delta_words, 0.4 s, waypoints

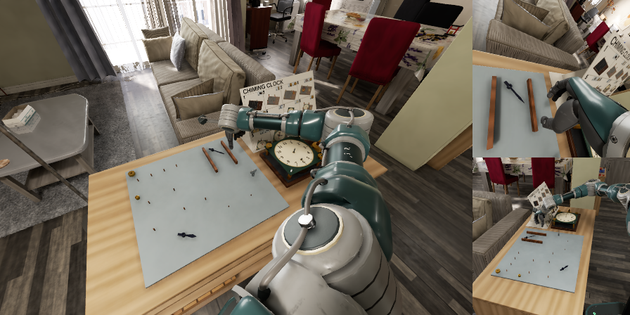R -17 540 590, 1 100 -1, 14 1 99, 43, tips 15 18 124, 24 75 125, 6 76 125, -10 41 65, -22 40 59. Base. Head -49 47. Camera 643, 0 74 68, 100 0 0

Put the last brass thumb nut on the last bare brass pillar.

R left 146 down 2 near 36 ccw 22 tipleft 1 close 1t500500500i500500500m500500500r500500500l500500500 B500500500 E501500
